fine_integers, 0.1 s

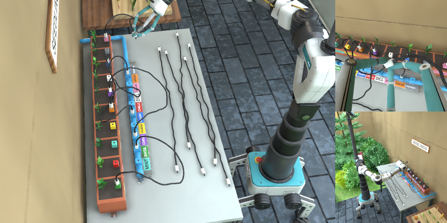R 764 -284 1130, 68 34 -65, 3 -90 -44, 9, tips 0 -13 198, -5 7 194, -10 5 198. Base. Camera 617 1095 2294, 0 -62 -78, -100 0 0
76449,-28367,113002,-25099,1901,-9991,888,0,-1281,19788,-478,734,19374,-972,501,19798,0,0,0

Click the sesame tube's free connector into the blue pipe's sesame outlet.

81500,-27895,114237,-25256,110,-11863,4588,0,2155,18228,-2829,-1655,17615,2967,-1588,17500,6,-18,1
